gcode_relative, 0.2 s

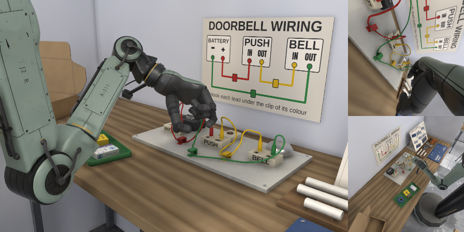R 477 -101 121, -16 -67 -73, 97 -23 0, 31, tips 21 22 130, 22 91 132, 8 52 89, -14 49 80. Camera -110 -547 377, 71 65 -29, 67 -74 0

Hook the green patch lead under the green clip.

G91 G1 X-0.9 Y-1.7 Z1.2 A-0.4 B0.3 C0.5 S30.9
